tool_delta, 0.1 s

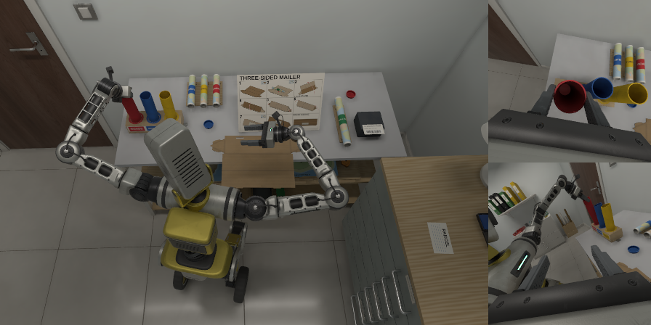R 2 1183 796, -97 21 11, 15 24 96, 80. L -545 1219 1042, -3 84 54, 100 5 -1, 53. Base. Camera 1508, 0 87 49, 100 0 0

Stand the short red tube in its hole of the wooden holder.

R500500500500500500500 L501500504500497500495 B500500500
